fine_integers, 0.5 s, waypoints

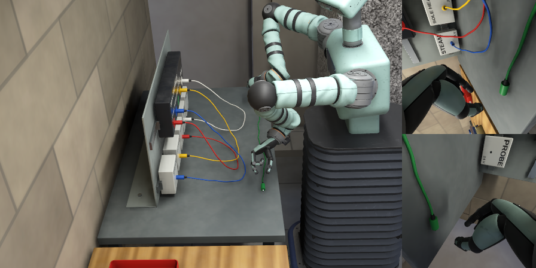R 367 -361 73, 0 -79 -62, 100 -1 0, 15, tips 13 20 104, 13 58 106, 5 36 63. L 363 261 73, -1 79 -61, -100 -1 0, 14, tips 13 -20 104, 13 -58 105, 5 -37 62. Base. Camera 419 1623 1117, 9 -83 -54, -100 -6 -7
36692,-36116,7303,16906,16723,-8167,1456,1308,2015,10433,1296,5833,10565,544,3627,6255,36268,26111,7280,-16899,16690,8324,1426,1263,-2046,10432,1315,-5785,10507,550,-3678,6201,0,0,0

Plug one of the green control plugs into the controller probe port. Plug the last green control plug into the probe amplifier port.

36599,-36364,1083,16842,16674,-8256,1468,1352,1996,10429,1286,5857,10559,542,3635,6273,36003,26217,1077,-16551,16940,8113,1395,1279,-2043,10429,1312,-5793,10505,546,-3685,6134,-7,3,1
